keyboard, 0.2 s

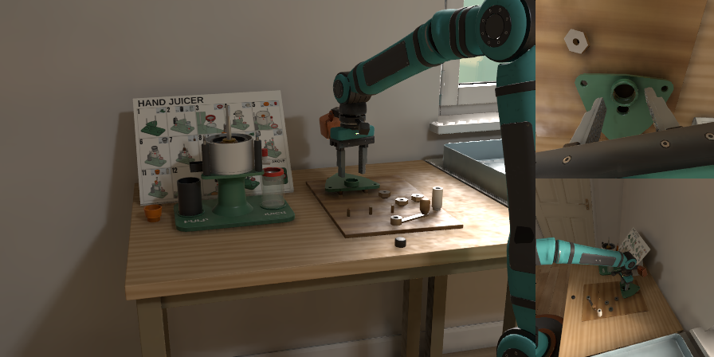R 214 434 1497, 0 100 0, -90 0 -43, 54. Camera 505, -1 29 96, 100 3 0

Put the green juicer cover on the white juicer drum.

> f15 w1
